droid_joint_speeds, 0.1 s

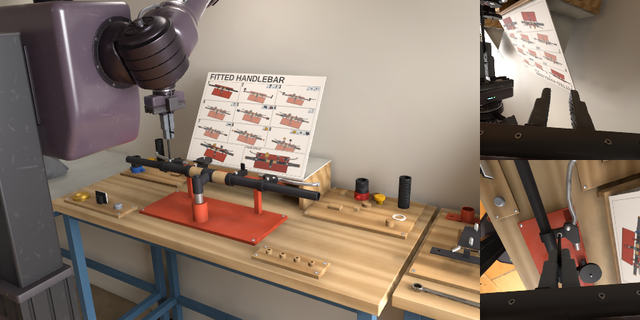R joints 119 -12 -120 83 -56 30 -70, 458 114 203, 0 0 -100, 98 -21 0, 4. L joints 78 92 -117 104 24 42 74, 516 310 251, 61 -79 -8, 79 61 0, 25. Torso joints 807. Base. Camera -479 -784 545, 78 54 -32, 55 -83 -5

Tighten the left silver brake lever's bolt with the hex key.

[-0.32, 0.10, 0.36, -0.12, -0.49, -0.26, 1.72, 1.00, 0.00, 0.00, 0.00, 0.00, 0.00, 0.00, 0.00, 0.78, 0.000, 0.000, 0.000, 0.00]
